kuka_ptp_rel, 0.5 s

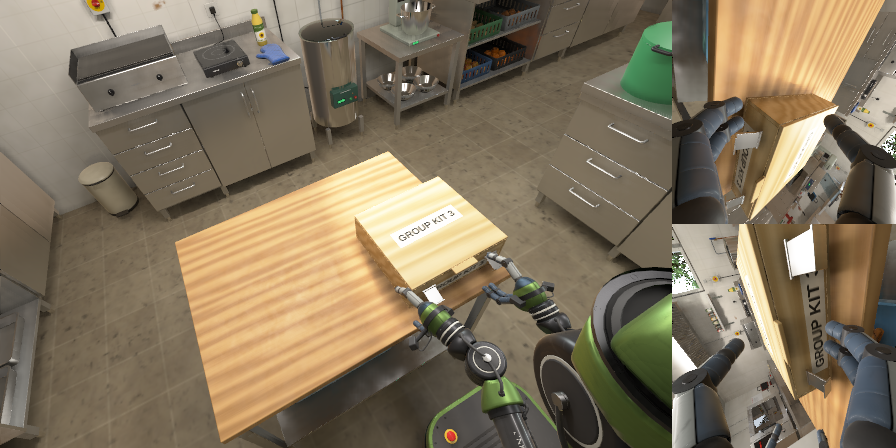R joints -68 -28 110 -110 -76 -70, 384 -54 129, 92 1 -39, -38 12 -92, 89, tips 0 -54 146, 12 53 147, -12 52 147. L joints -19 -41 132 -82 -28 -90, 409 198 143, 74 2 -68, 66 20 72, 90, tips 0 54 146, 12 -53 147, -12 -53 147. Torso joints 692. Base. Camera 120 471 952, 61 -22 -76, -46 -88 -11

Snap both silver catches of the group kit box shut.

R: PTP_REL {A1 6.92, A2 -7.42, A3 0.43, A4 -6.57, A5 3.81, A6 8.75}
R: GRIP(89.9)
L: PTP_REL {A1 -33.32, A2 3.54, A3 -15.40, A4 -22.90, A5 -35.28, A6 18.60}
L: GRIP(90.0)
